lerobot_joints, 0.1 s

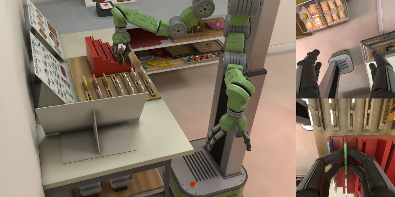R joints 16 -13 47 78 121 147 105, 451 -300 954, 0 0 -100, 100 1 0, 0, tips 19 -8 146, 18 8 147, -18 8 146, -18 -8 146. L joints 62 -30 69 71 125 141 -136, 244 506 971, 0 0 -100, 95 -32 0, 126, tips 18 74 147, 18 -74 147, -18 -74 147, -18 74 147. Torso joints 821. Base. Camera 840 1282 1872, -26 -76 -60, -95 32 2
{"right_j1.pos": 15.5, "right_j2.pos": -12.6, "right_j3.pos": 46.7, "right_j4.pos": 78.2, "right_j5.pos": 120.9, "right_j6.pos": 146.7, "right_j7.pos": 104.9, "right_grip.pos": 0, "right_thumb_x.pos": 18.7, "right_thumb_y.pos": -7.7, "right_thumb_z.pos": 146.3, "right_index_x.pos": 18.4, "right_index_y.pos": 8.1, "right_index_z.pos": 146.6, "right_middle_x.pos": -18.4, "right_middle_y.pos": 7.7, "right_middle_z.pos": 146.1, "right_ring_x.pos": -18.4, "right_ring_y.pos": -8.1, "right_ring_z.pos": 146.1, "left_j1.pos": 62.2, "left_j2.pos": -30.4, "left_j3.pos": 69.3, "left_j4.pos": 70.8, "left_j5.pos": 125.2, "left_j6.pos": 141.2, "left_j7.pos": -135.8, "left_grip.pos": 100, "left_thumb_x.pos": 18.4, "left_thumb_y.pos": 74.0, "left_thumb_z.pos": 146.6, "left_index_x.pos": 18.4, "left_index_y.pos": -74.1, "left_index_z.pos": 146.5, "left_middle_x.pos": -18.4, "left_middle_y.pos": -74.1, "left_middle_z.pos": 146.5, "left_ring_x.pos": -18.4, "left_ring_y.pos": 74.1, "left_ring_z.pos": 146.5, "t1.pos": 820.6, "forward.pos": 0.0, "left.pos": 0.0, "turn_left.pos": 0.0}

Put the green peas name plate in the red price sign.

{"right_j1.pos": 15.5, "right_j2.pos": -12.7, "right_j3.pos": 46.7, "right_j4.pos": 78.2, "right_j5.pos": 120.9, "right_j6.pos": 146.7, "right_j7.pos": 104.9, "right_grip.pos": 0, "right_thumb_x.pos": 18.7, "right_thumb_y.pos": -8.8, "right_thumb_z.pos": 146.4, "right_index_x.pos": 18.4, "right_index_y.pos": 9.2, "right_index_z.pos": 146.7, "right_middle_x.pos": -18.4, "right_middle_y.pos": 8.9, "right_middle_z.pos": 146.2, "right_ring_x.pos": -18.4, "right_ring_y.pos": -9.1, "right_ring_z.pos": 146.1, "left_j1.pos": 62.2, "left_j2.pos": -30.3, "left_j3.pos": 69.3, "left_j4.pos": 70.8, "left_j5.pos": 125.2, "left_j6.pos": 141.2, "left_j7.pos": -135.8, "left_grip.pos": 100, "left_thumb_x.pos": 18.4, "left_thumb_y.pos": 74.0, "left_thumb_z.pos": 146.6, "left_index_x.pos": 18.4, "left_index_y.pos": -74.1, "left_index_z.pos": 146.5, "left_middle_x.pos": -18.4, "left_middle_y.pos": -74.1, "left_middle_z.pos": 146.5, "left_ring_x.pos": -18.4, "left_ring_y.pos": 74.1, "left_ring_z.pos": 146.5, "t1.pos": 820.6, "forward.pos": 0.1, "left.pos": 0.1, "turn_left.pos": 0.0}
